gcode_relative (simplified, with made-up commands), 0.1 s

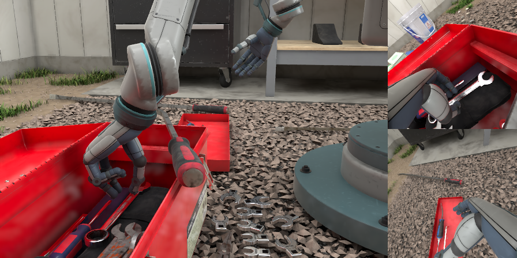R 580 -148 253, 46 71 -54, 40 -71 -59, 93, tips 15 -10 122, 21 103 119, 4 105 123, -13 105 119, -28 101 98. L 371 520 111, -12 -14 -98, -89 -42 17, 18, tips 16 -31 120, 23 -63 122, 6 -63 121, -9 -31 77, -18 -32 69. Camera -96 908 391, 60 -75 -28, -78 -63 -1

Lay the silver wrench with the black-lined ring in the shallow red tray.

T2 G91 G1 X0.7 Y0.5 Z-2.5 A0.0 B0.0 C0.0 S29.9
